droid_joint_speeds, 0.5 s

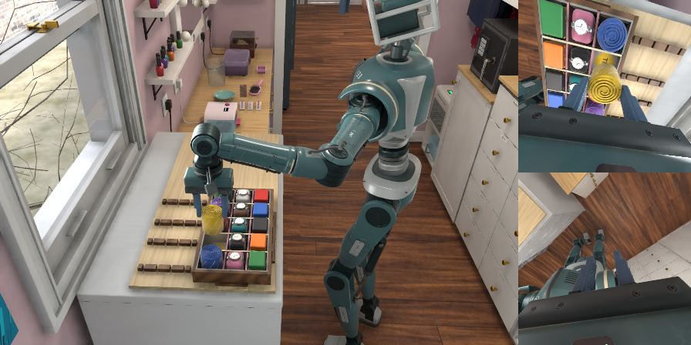R joints 169 46 -121 96 -35 115 -132, 289 -250 426, 1 0 -100, -1 -100 0, 30. L joints 87 96 -70 69 -95 106 -92, 285 688 143, 0 -1 -100, 91 42 0, 53. Torso joints 490. Base. Camera -217 1388 843, 39 -73 -56, -89 -47 0

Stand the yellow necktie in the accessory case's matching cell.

[0.00, 0.00, 0.00, 0.01, 0.00, 0.00, 0.00, 0.72, 0.14, 0.01, -0.14, -0.04, -0.02, -0.01, -0.05, 0.55, 0.002, 0.000, 0.000, 0.000]
